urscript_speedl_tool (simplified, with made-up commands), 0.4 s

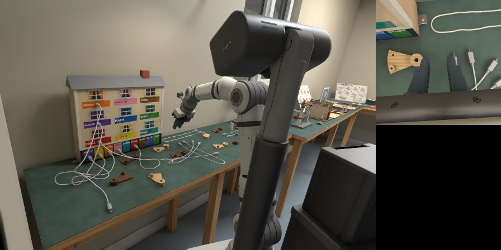R -27 362 1031, -31 88 37, 75 0 66, 24. Base. Camera 1246, 3 32 95, 100 -9 0

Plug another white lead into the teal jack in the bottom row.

speedl(in_tool([-0.059, 0.075, 0.108, 0.00, -0.09, 0.01]), a=5)
rq_move(200)
set_base([0.000, 0.000, 0.000])
